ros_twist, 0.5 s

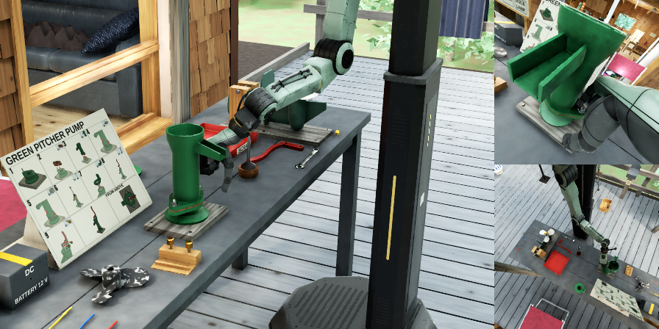R 303 496 875, -4 23 -97, 99 15 0, 46, tips 20 12 147, 19 101 148, 8 53 89, -13 48 79. Base. Camera -606 2273 1761, 38 -84 -38, -91 -41 1

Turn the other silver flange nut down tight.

twist: {linear: {x: 0.000, y: -0.030, z: 0.000}, angular: {x: 0.00, y: 0.00, z: 0.00}}
gripper: {position: 0.046}
thumb: {thumb_x: 0.000, thumb_y: 0.000, thumb_z: 0.000}
index: {index_x: 0.000, index_y: 0.000, index_z: 0.000}
middle: {middle_x: 0.000, middle_y: 0.000, middle_z: 0.000}
ring: {ring_x: 0.000, ring_y: 0.000, ring_z: 0.000}
cmd_vel: {linear: {x: 0.000, y: 0.000}, angular: {z: 0.000}}
